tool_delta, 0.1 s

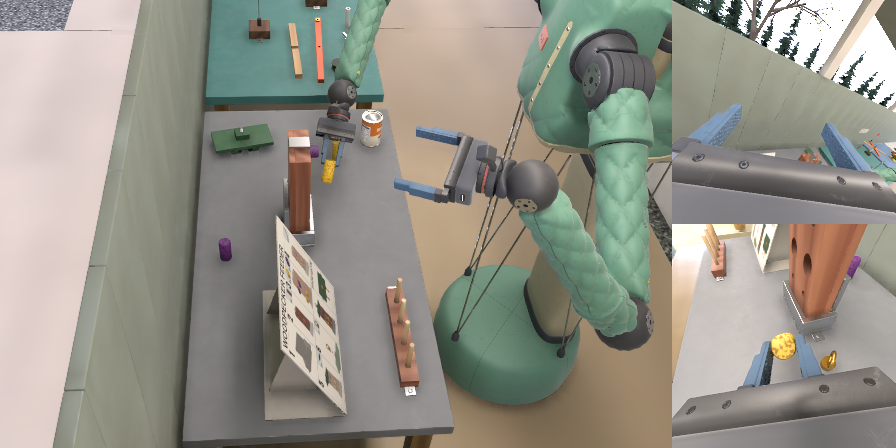R 44 1413 1620, -14 54 -83, -98 -16 6, 31. L 169 835 973, -92 7 38, 36 -22 91, 110. Camera 1527, 3 72 69, 100 -4 0

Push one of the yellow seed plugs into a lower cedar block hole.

R506500496487512510495 L500500500500500500500
